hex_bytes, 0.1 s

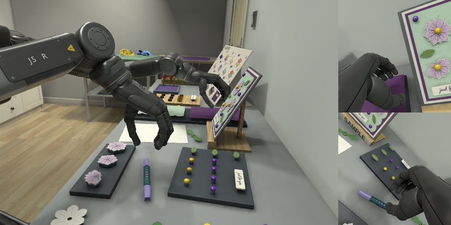R -41 230 485, 0 100 1, 100 0 10, 28, tips 14 25 124, 21 68 125, 4 69 125, -13 69 121, -28 71 109. L 182 237 830, 40 85 -34, -92 38 -13, 43, tips 15 -18 124, 21 -76 125, 4 -76 126, -12 -77 122, -27 -79 109. Base. Camera 325, 1 32 95, 100 -3 0

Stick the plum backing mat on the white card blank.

800800800800800800B468008008008008008008008008008008008008008008008087F882D7F17E88048BC800800800800800800800800800800800800800800800800800800
